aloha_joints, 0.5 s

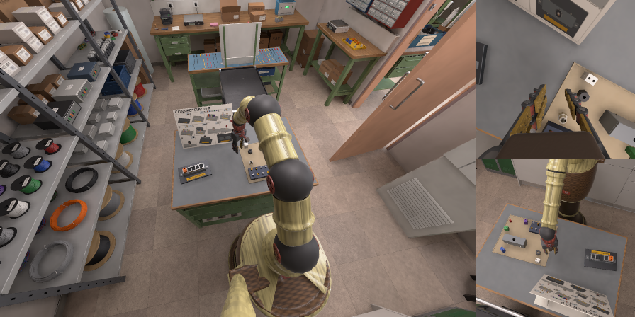R joints -2 42 28 70 1 39 -29, 702 28 104, -1 1 -100, 50 -87 -1, 42. Torso joints 411. Base. Camera 50 178 1028, 52 -12 -85, -22 -98 0
[-0.035, 0.739, 0.497, 1.226, 0.018, 0.683, -0.498, 0.32, 0.411, 0.000, 0.000, 0.000]

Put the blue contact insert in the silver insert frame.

[0.181, 0.844, 0.439, 1.104, 0.001, 0.757, -0.259, 0.32, 0.411, 0.000, 0.000, 0.000]
